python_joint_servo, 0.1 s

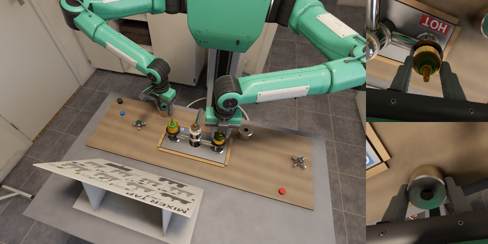R joints 101 43 -117 123 -95 69 94, 465 -177 42, 0 0 -100, -26 -97 0, 53. L joints 94 29 -97 99 -87 84 -100, 582 88 114, 0 0 -100, -19 98 0, 40. Torso joints 657. Base. Camera 993 107 730, -56 -21 -80, -30 95 -4
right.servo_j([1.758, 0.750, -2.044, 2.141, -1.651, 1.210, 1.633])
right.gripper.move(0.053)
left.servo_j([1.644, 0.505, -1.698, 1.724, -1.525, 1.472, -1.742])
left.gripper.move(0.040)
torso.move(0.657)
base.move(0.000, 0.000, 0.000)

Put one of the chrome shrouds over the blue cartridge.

right.servo_j([1.764, 0.746, -2.051, 2.139, -1.648, 1.205, 1.633])
right.gripper.move(0.043)
left.servo_j([1.644, 0.506, -1.698, 1.726, -1.525, 1.471, -1.741])
torso.move(0.660)
